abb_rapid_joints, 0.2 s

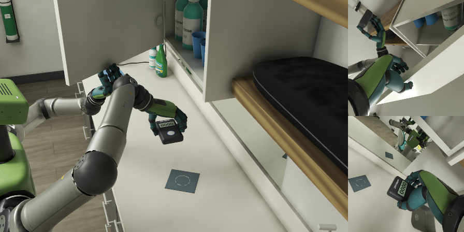R joints 145 31 -113 98 95 -76 73, 545 -113 1349, 14 1 -99, 98 -16 14, 65, tips 15 9 125, 21 89 125, 4 89 125, -12 89 121, -27 86 109. L joints 67 54 -53 126 88 31 173, 440 135 1488, -9 -5 100, -49 87 0, 38, tips 15 -20 124, 21 -73 125, 4 -73 125, -12 -74 122, -27 -76 109. Camera 70 -1073 2072, 39 75 -53, 89 -45 1
T_ROB_R: MoveAbsJ [145.3,30.8,-112.7,98.2,94.5,-76.2,72.7], vmax, fine, tool0;
T_ROB_R: g_MoveTo 64.8;
T_ROB_R: Set_thumb [15.4,9.5,124.6];
T_ROB_R: Set_index [20.9,89.3,125.4];
T_ROB_R: Set_middle [4.1,89.3,125.2];
T_ROB_R: Set_ring [-12.4,89.5,121.4];
T_ROB_R: Set_little [-27.4,85.9,109.4];
T_ROB_L: MoveAbsJ [67.2,54.3,-52.9,125.6,88.3,30.5,172.6], vmax, fine, tool0;
T_ROB_L: g_MoveTo 38.1;
T_ROB_L: Set_thumb [14.7,-20.2,124.3];
T_ROB_L: Set_index [21.0,-73.4,125.4];
T_ROB_L: Set_middle [4.0,-73.1,125.2];
T_ROB_L: Set_ring [-12.5,-73.7,121.7];
T_ROB_L: Set_little [-27.4,-75.8,109.4];

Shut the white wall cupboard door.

T_ROB_R: MoveAbsJ [140.8,32.4,-115.1,104.2,88.5,-69.7,76.2], vmax, fine, tool0;
T_ROB_R: g_MoveTo 50.2;
T_ROB_R: Set_thumb [15.0,38.6,119.6];
T_ROB_R: Set_index [20.1,74.6,124.7];
T_ROB_R: Set_middle [4.0,79.5,124.3];
T_ROB_R: Set_ring [-12.5,84.6,121.5];
T_ROB_L: MoveAbsJ [67.2,54.3,-52.8,125.6,88.4,30.6,172.5], vmax, fine, tool0;
T_ROB_L: g_MoveTo 37.7;
T_ROB_L: Set_thumb [14.7,-20.5,124.3];
T_ROB_L: Set_index [21.0,-73.1,125.8];
T_ROB_L: Set_middle [4.0,-73.7,124.9];
T_ROB_L: Set_ring [-12.5,-73.6,121.7];
T_ROB_L: Set_little [-27.3,-75.7,109.4];
